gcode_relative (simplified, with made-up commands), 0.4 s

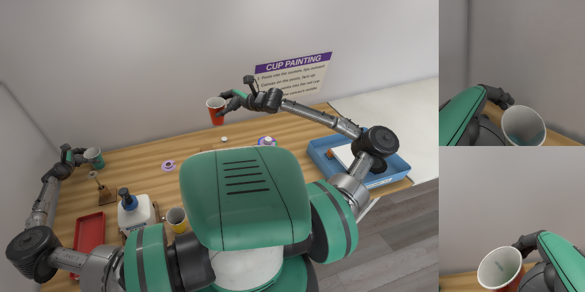R 554 -87 316, 20 80 -56, 97 -23 1, 53, tips 15 11 124, 24 80 126, 6 79 125, -10 43 55, -22 42 51. L 705 470 80, 47 -60 -65, -79 -61 -1, 87, tips 15 5 124, 24 -98 126, 7 -98 125, -10 -41 61, -21 -38 57. Base. Camera -125 97 848, 67 -18 -72, -29 -96 -3

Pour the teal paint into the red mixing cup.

T1 G91 G1 X-27.6 Y-89.9 Z-16.6 A-1.6 B0.3 C-5.3 S38.1
T2 G91 G1 X-9.6 Y12.8 Z70.4 A0.0 B0.0 C0.0 S87.7
T2 M100 (ring) 0.0 0.0 1.8
